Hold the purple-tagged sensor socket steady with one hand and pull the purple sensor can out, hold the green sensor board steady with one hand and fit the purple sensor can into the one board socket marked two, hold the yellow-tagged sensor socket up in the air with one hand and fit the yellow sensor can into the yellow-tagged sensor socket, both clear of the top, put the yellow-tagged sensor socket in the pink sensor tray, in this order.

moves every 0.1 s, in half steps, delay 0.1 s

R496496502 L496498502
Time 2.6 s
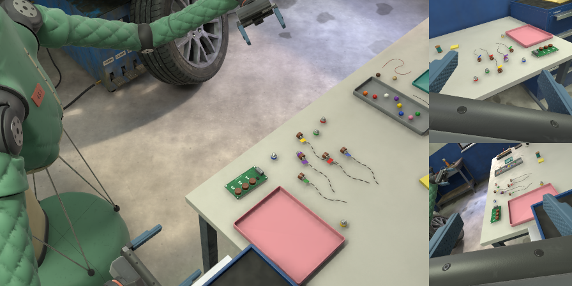C548 R472711372571516569565525428110e366805362 L536723565528517405408535480110e424785653

hold
R499498503
R499498503e500496504 Le503498492
Re498494505
Re497494508 Le499492494
R496498502e498494510 L497498503e497492495
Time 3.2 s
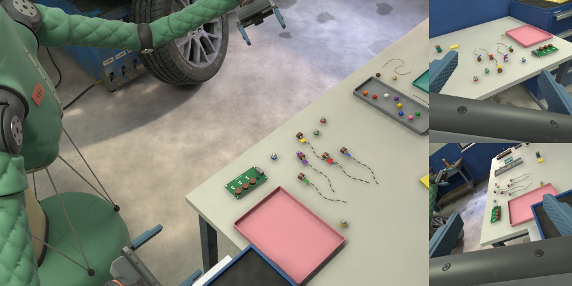C548 R472711373571516569565525428110e366804362 L536723565527518405408535480110e423785653

Re496492511 Le497490493
Re494490511 Le497490493
Re492488512 Le494488492
Re493488514 L498500501e494486492
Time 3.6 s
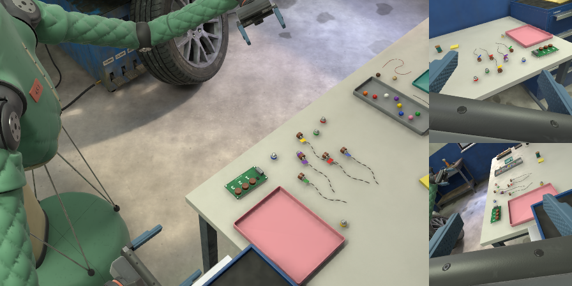C548 R472711372571516569565525428110e365803365 L536723565528517405408535480110e422783653

Re492486517 Le492484493
Re491486519 Le492484493
Re490482520 Le491480491
Re488480521 Le491480491
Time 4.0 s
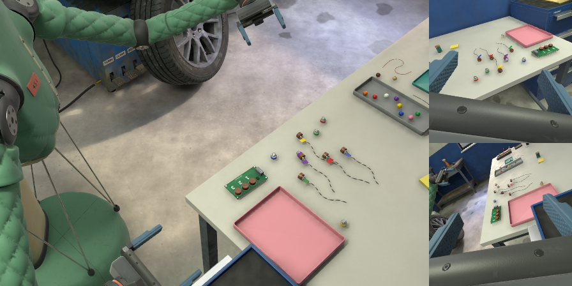C548 R472711373571515569565525428110e362800368 L536723565528517405408535480110e420780652

Re488480521 Le491478491
Re489478523 Le491478489
Re487476524 Le489476490
Re487476524 Le489474490
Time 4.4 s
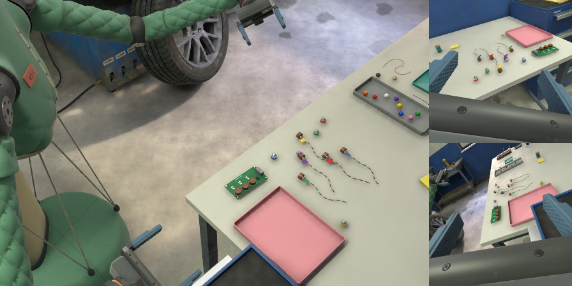C548 R472711373571515569565525428110e359797373 L536723565528517405408535480110e417775651

Re489476523 Le489474490
R496498502e489474523 Le491474489
Re489472523 Le491472489
Re489472523 Le491472489
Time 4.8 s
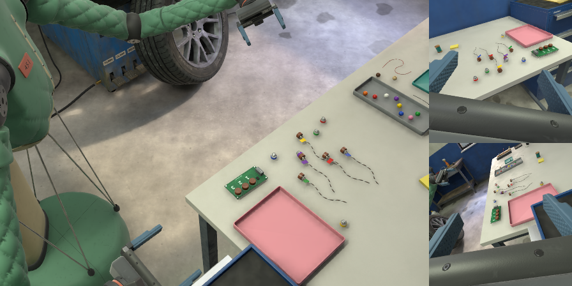C548 R472711373571516569565525428110e356792378 L536723565527517405408535480110e413770650

Re490472520 Le491472489
Re490472520 Le492472488
Re490472520 Le492472488
Re491470519 Le492472488
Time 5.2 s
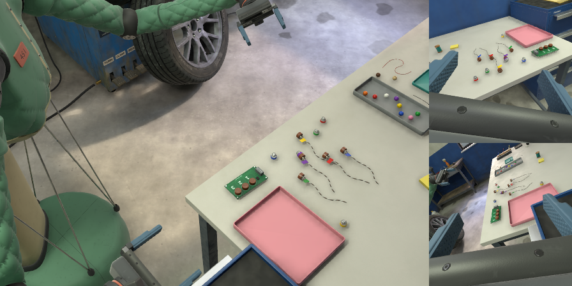C548 R472711373571515569565525428110e353786383 L536723565527517405408535480110e410764649

Re491470519 Le492472488
Re491470519 Le494472487
Re493470519 Le494472487
Re493468519 Le494472487
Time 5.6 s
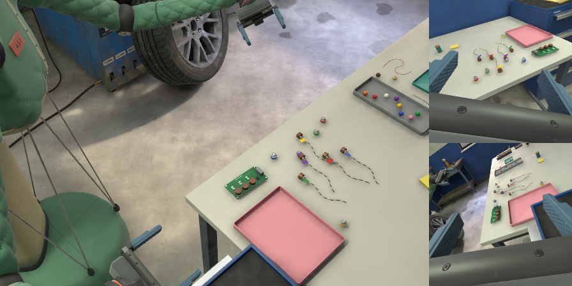C548 R472711372571516569565525428110e350781387 L536723565528517405408535480110e407759648

Re493470519 Le494472487
Re493468519 Le496470486
Re493466519 Le495468485
Re495466518 Le495470485
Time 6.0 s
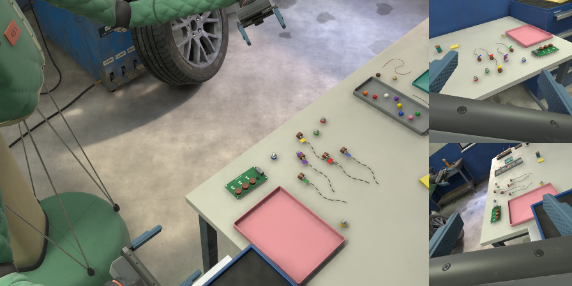C548 R472711372571516569565525428110e347774392 L536723565528517405408535480110e405753646

Re495466518 Le496468486
R498496501e497466517 Le496468486
Re496468515 L497496503e496470486
Re497472512 Le499474487
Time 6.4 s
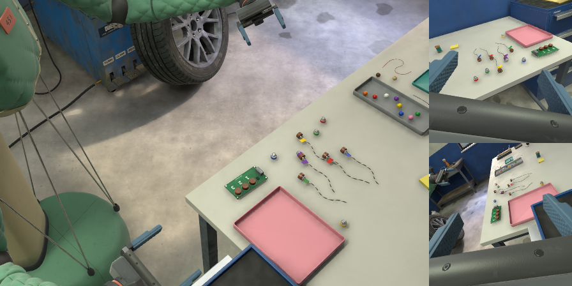C548 R472711372571515569565525428110e345768396 L536723565527517405408535480110e402747644

Re500476509 Le501478488
Re502480508 Le502480490
R497494503e501482506 L498496501e502482490
Re503484505 Le505484491
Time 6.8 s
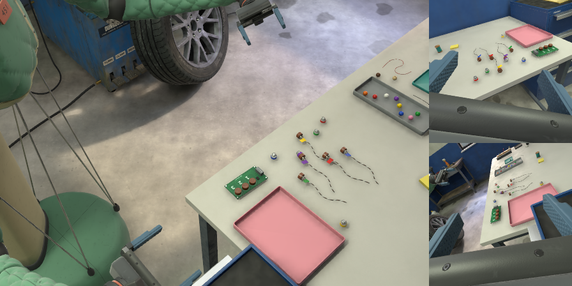C548 R472711372571516569565525428110e343763399 L536723565527517405408535480110e401742643

hold
Re505488502 Le505488491
L496496502
hold
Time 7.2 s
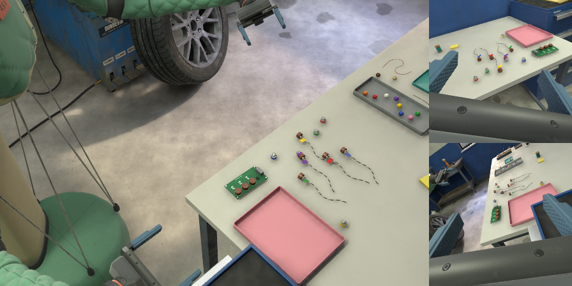C548 R472711373571516569565525428110e342760400 L536724565527518405408535480110e400740643

hold
hold
hold
hold
R500496504 L505504496508496494500
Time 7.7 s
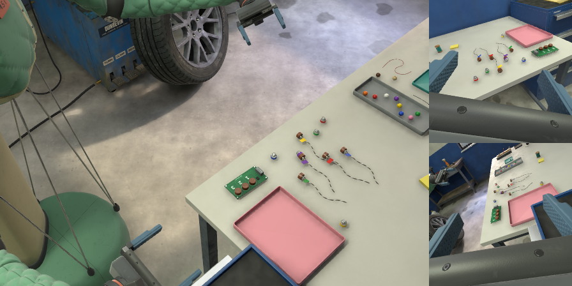C548 R472711373571516569565525428110e342760400 L536723565528518405408535480110e400740642

R502496508497500499494 L512516488518492487496
R507498515495500498500 L526530479536488477500
R510498522492500497494 L538542473550484466493
R514500526490500498500 L549544473562480454500
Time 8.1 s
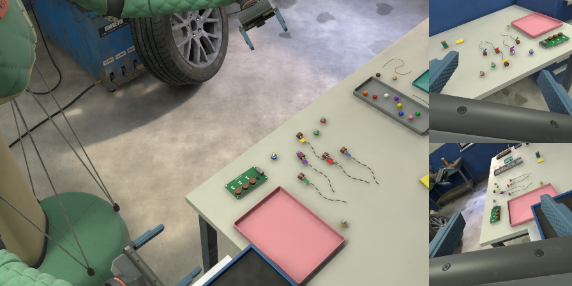C548 R473711374571516569565524428104e342760401 L539727562534527410413545481106e401739643

R515500528488500499494 L550540475567480445497
R516500530488500497500 L550526479568482438500
R516500530488502497494 L546512481568486433496
R516500530488502497500 L543500483568490431500
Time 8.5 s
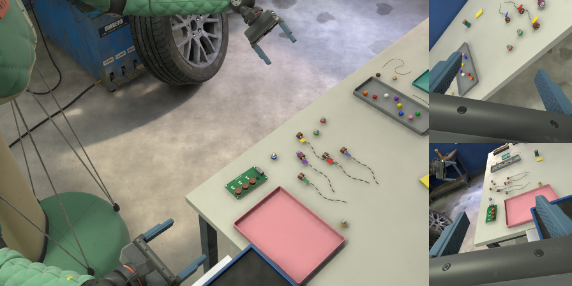C548 R477712379571520567565517426092e343760401 L550736557558546433437578499100e405736644

R516500530490500498494 L535490481566494432497
R516500530490500498500 L531484481568496431500
R516500530489500496494e517500508 L523478478567498430496
R516500530488500497500e518502510 L516472477568500431500
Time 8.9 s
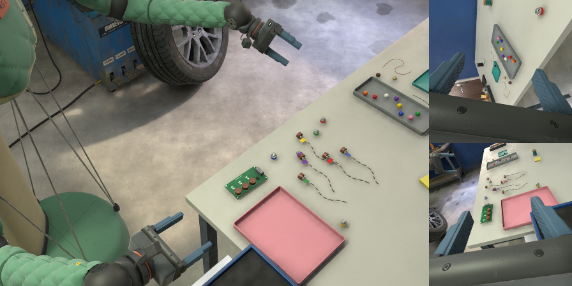C548 R481713385572524565565510425080e344760402 L558735553582538457479590539093e406738638

R516500530488500497494e516500506 L508468474567500434497
R517502532488500499500 L502470471571504434500
R518500529490502498495 L496470467570506437496
R518500529489502496500 L491474462571508439500
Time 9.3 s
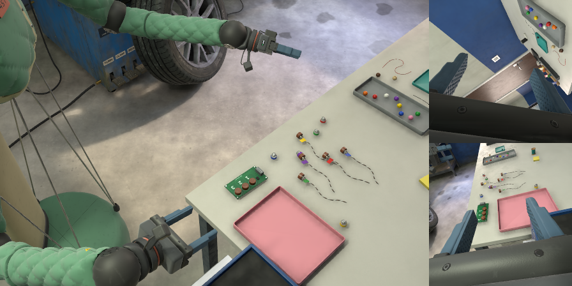C548 R484714391572528563565503424068e346761403 L561730547594513469517560578086e403744629

R516500530489500496494 L486480456570510441497
R515500528488500497500 L485484454573512442500
R516500530488500499494 L482490447575516443496
R516500530490500498500 L480498443574518446500
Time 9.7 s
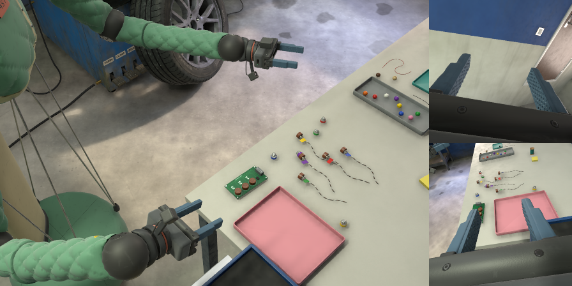C548 R489714397573532560565495424057e347761404 L559726538592491462538502593079e401748622

R516500530490500498494 L479502439574520446497
R517500527488502497500 L475512437572524447500
R518500529488500497494e522504505 L474514433573528449496
R516500530488500497500 L474522433573530449500e539478498
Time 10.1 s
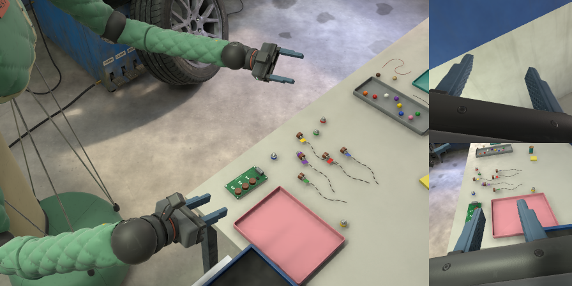C548 R493715402574535557564488424045e349761404 L556727525580483443538441571072e403748620

R517500532489500496494 L476524434573530449497e547470496
R515500528490502498500 L475534437571532449500e552464498
R516500530490500498497 L476532438573536449496
R516500530488500497500 L478540442571540449500
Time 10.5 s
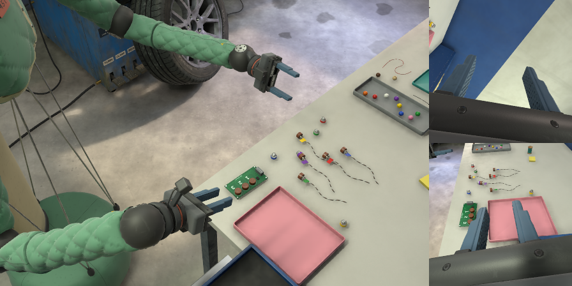C548 R497716408575538554564481425033e351762406 L551733510561493421519405523065e411742622

R518500529488500497500 L479542446571540449497
R517500527488502499500 L482546451570542452500
R516498530490500498500 L487546458571542454496
R516498530489500496500 L490546463571544454500
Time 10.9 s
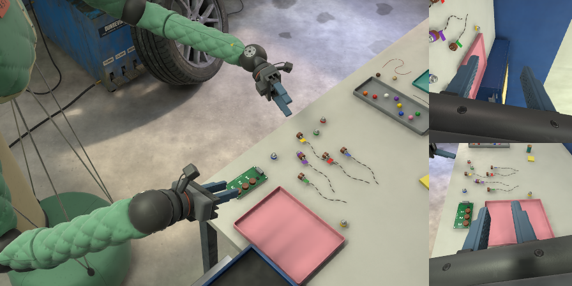C548 R501717414576541551563474427030e354762406 L547743499539520410483405472058e424730624

R516500530489500496500 L494546468572546456497
R515500528488502497500 L502540479573544458500
R515500528488500497500 L509534487573542458496
R516500530488500497500e528502509 L517530494574542459500
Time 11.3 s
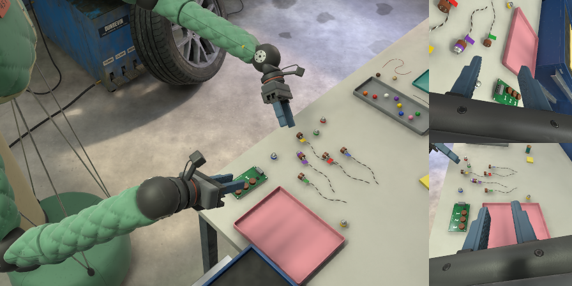C548 R505718420577543547562467429030e356762406 L547753492523554419444440443051e440713622

R515500528490500498500 L524526500569538464500
R516498530490500498500 L529524500558532469500
R518498529489500496500 L530530497546524476500
R514498526490502498500 L522538490529514487500
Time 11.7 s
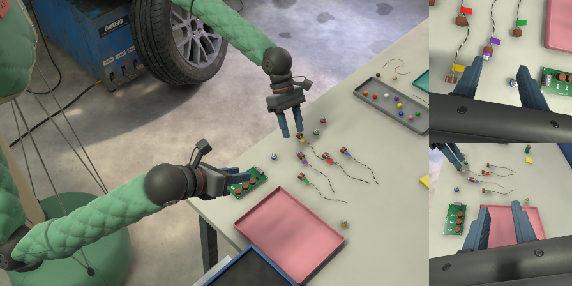C548 R509718425577546544562461432030e360762407 L552760491523581447418487445047e454696612

R511500524490502498500 L517538484515506493497
R507498519493500499500 L509534485505502497497
R504496514 L504520489502500499497
R501496506497500499500 L500508496
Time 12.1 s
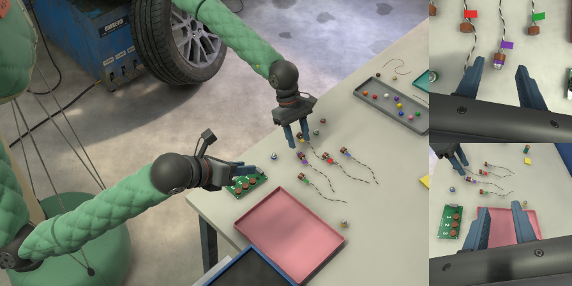C548 R512719430578547540561455434030e363762408 L557768488525587457413500450044e457694602

hold
hold
hold
hold
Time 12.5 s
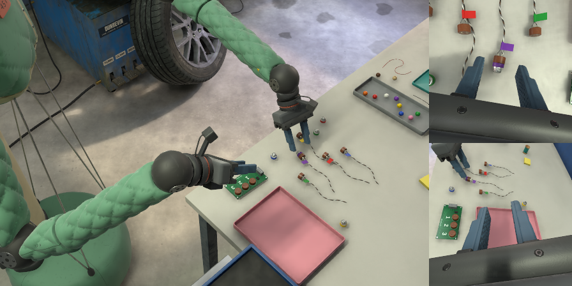C548 R512719430579547540560454435030e363762408 L557770487525587457414500450044e457694601

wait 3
R495492504 L495492503
L495492504
hold
L496496502
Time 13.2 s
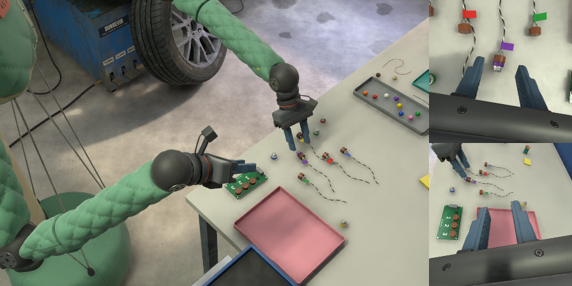C548 R512719431579547540560454435030e363762408 L557769488525587457414500450044e457694601

hold
hold
L499502498
L501512493497500499494
L505524487
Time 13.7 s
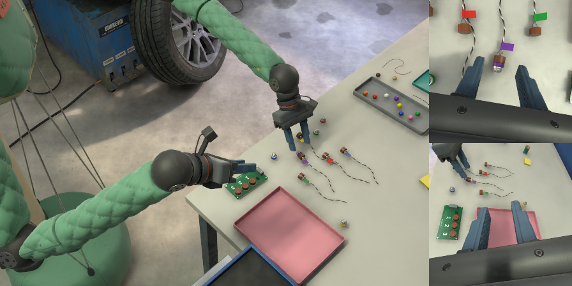C548 R512719431579547540560454435030e363762408 L557770487525587457414500450044e457694601

L509532485500498500490
L508528483
L504522489
L503512497
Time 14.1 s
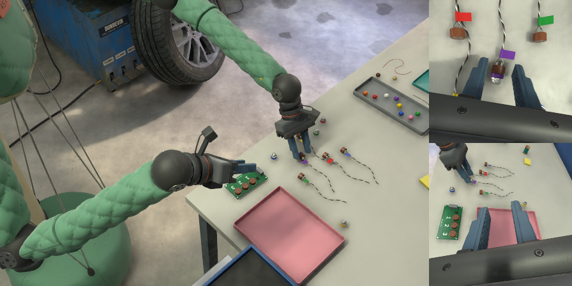C548 R512719431579547540560454435030e363762408 L559777484525587457414500449034e457697594

L499504498
hold
L496498502499500498466
hold
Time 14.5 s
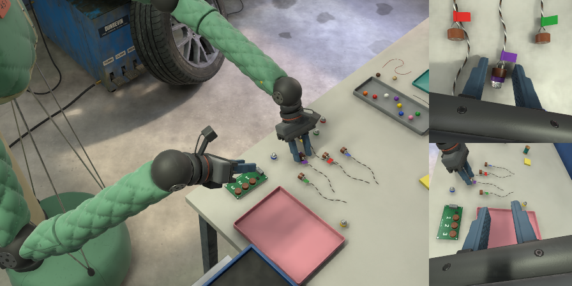C548 R512719431579547540560454435030e363762408 L559778483525587457414500449034e456698592

hold
L498494501
hold
hold
hold
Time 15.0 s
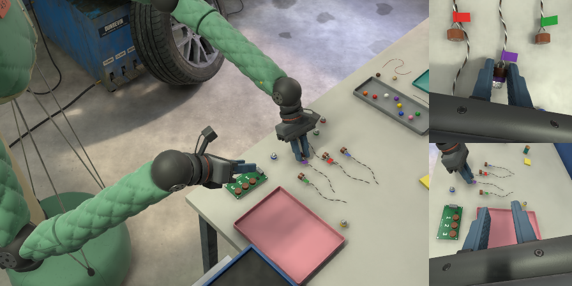C548 R512719431579547540560454435030e363762408 L559779483526586457414500449019e456698592

R498496505 L496490502
R497498508 L496480502
R499500512 L496464500
R499504516 L491450495499498503500
R500504520 L483434488498492510500
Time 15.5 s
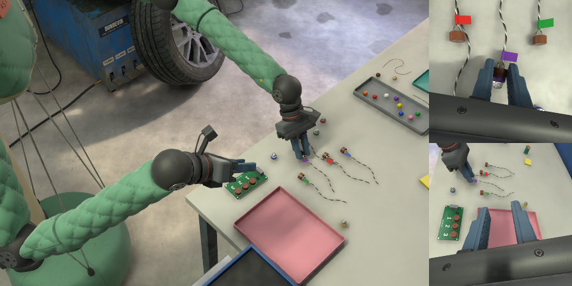C548 R512719432579547540561454435030e363762409 L559775483526586457414500449019e457697594

R501506522e512508521 L476420482496484515500
R501506522 L470416474494474525500
R500508524 L464418470492464535500
R500506524 L461424467491456542500
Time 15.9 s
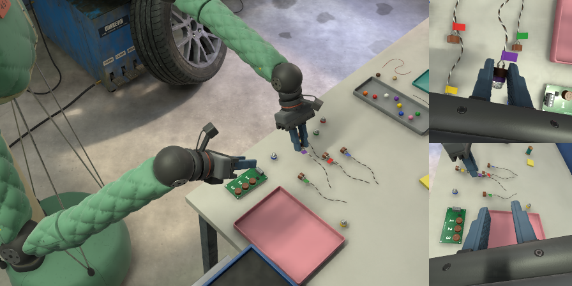C548 R513721436579547540560454435030e363764412 L555761479522587457421490440019e459691596

R500506524 L458430466490450546500
R500506524 L459440464490450546500
R501506522502500499500 L462446465490450546500
R501506522 L460456466489450547500
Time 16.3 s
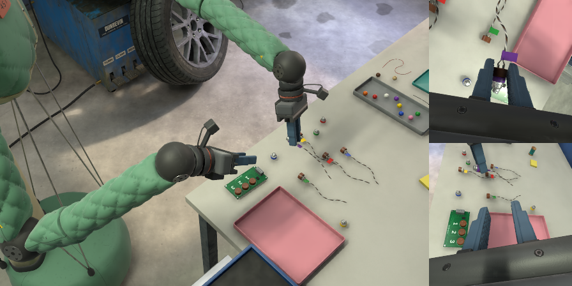C548 R513723440579547540560455435030e363765415 L548747472509589456452465419019e461687593

R500508524 L460460466489448547500
R500508524 L461472467488450545500
R504508522 L462476465488450545500
R510508522e520504519 L461486463489450547500
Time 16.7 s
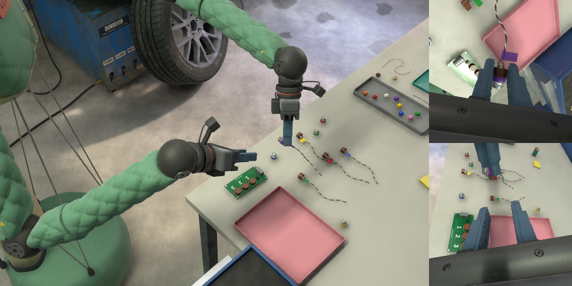C548 R514725445579547540560455434030e363766418 L540740464497586450498449414019e461689590

R516512521e523504522 L463490462489450547500
R520512519 L468498469490456540500
R521512517 L471502476492462535500
R517506512 L478502481494472525500
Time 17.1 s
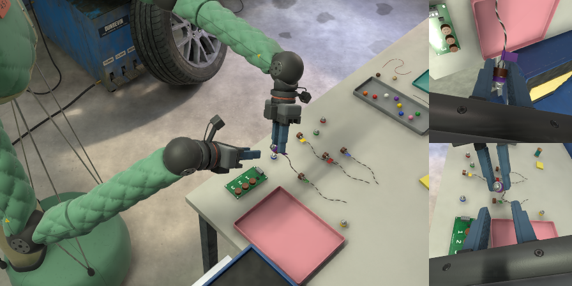C548 R517728449579547540560455434030e365767422 L533738456489580440543450425019e458695588

R508504507 L486500489496482515500
R502500504 L491496495497490508500
R499498503
L497496503500500500500
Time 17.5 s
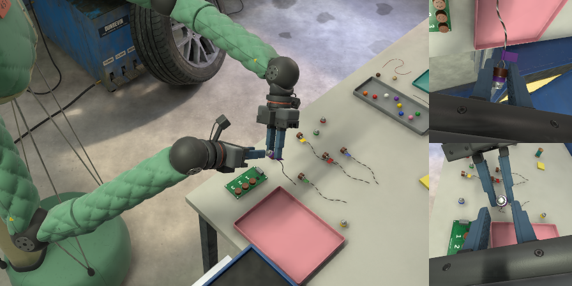C548 R520730450579547540560455434030e367767423 L530739453488576436560454435019e457698587

hold
R499498503
R507502506500498500500
R517506512500496500500
